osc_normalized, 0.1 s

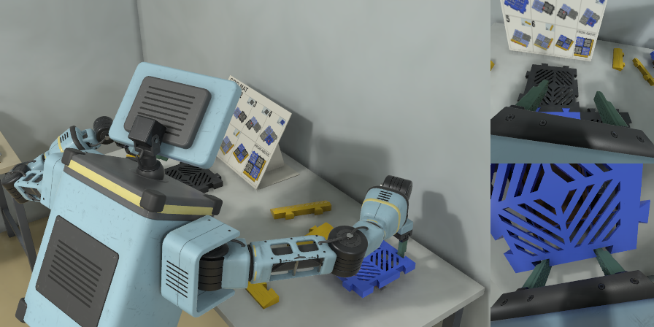R 656 -410 850, 2 1 -100, 27 96 1, 78. L 467 368 987, 74 -35 -57, -43 -90 0, 88. Base. Camera -652 -1029 1978, 64 58 -51, 66 -75 -3

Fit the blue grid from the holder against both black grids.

[-0.004, -0.002, 0.022, 0.000, 0.000, 0.000, -0.09, 0.000, 0.000, 0.000, 0.000, 0.000, 0.000, -0.60, 0.000, 0.000, 0.000]
